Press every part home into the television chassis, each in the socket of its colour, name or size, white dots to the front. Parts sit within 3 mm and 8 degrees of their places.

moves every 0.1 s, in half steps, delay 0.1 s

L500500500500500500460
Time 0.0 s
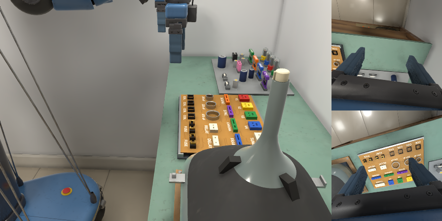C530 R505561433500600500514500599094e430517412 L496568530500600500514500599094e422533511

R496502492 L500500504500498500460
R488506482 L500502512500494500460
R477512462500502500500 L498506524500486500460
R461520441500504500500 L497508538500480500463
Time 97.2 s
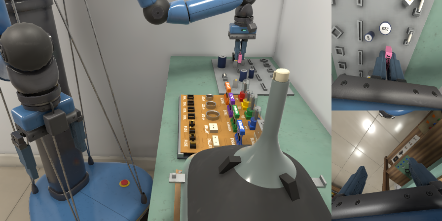C530 R443591364500600500567500575094e394554423 L569595518501600500400501508010e490547513

L463480396
L463486396
L463490396
L463492396498498501500
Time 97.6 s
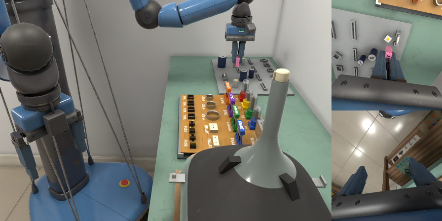C530 R443591364500600500567500575094e394554423 L561591495500600501400500508010e484550507

L463494396
L463496396
L464496393
L465498395
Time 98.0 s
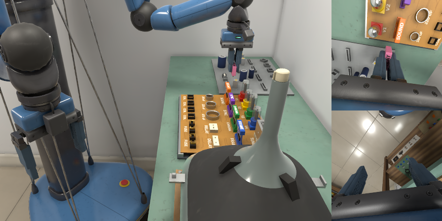C530 R443591364500600500567500575094e394554423 L552590472500600500400500507010e480550501

L463500396
L463500396
L465502395
L465504395
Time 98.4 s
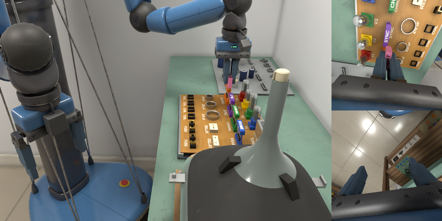C530 R443591364500600500567500575094e394554423 L544589449500600501400500507010e480549494

L463506396
L463508396
L465512395
L464518398
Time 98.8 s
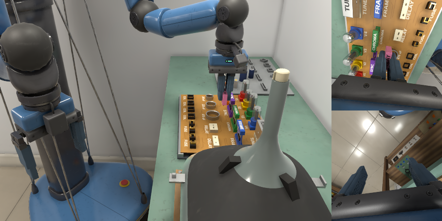C530 R443591364500600500567500575094e394554423 L537591429500600501400500507010e482546484

L467526405
L473538418
L480542443
L492536473
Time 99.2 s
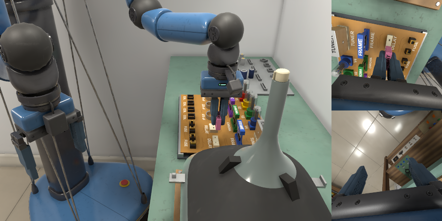C530 R443591364500600500567500575094e394554423 L530597408500600501400500507010e483541472

L499524494
hold
hold
hold
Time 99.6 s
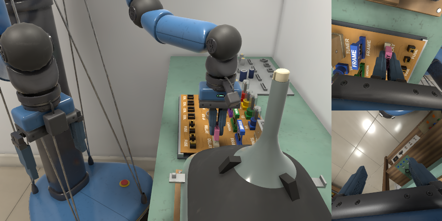C530 R443591364500600500567500575094e394554423 L529603404500600500400500507010e484540470

L500500500
L500502500500498500500
L503506501
L503508501
L501510502
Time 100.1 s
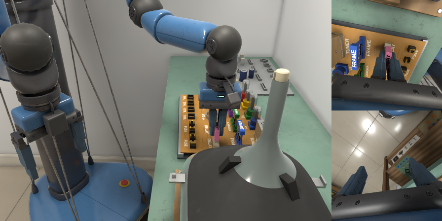C530 R443591364500600500567500575094e394554423 L529603404500600500400500506010e484540470

L499514503
L497518503
L496526506
L496538506
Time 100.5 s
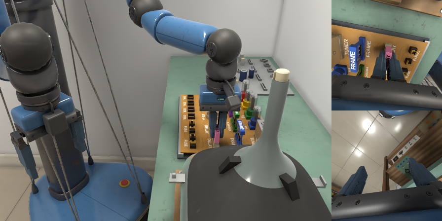C530 R443591364500600500567500575094e394554423 L529605404500600500400500506010e484540470

L495542509
hold
hold
hold
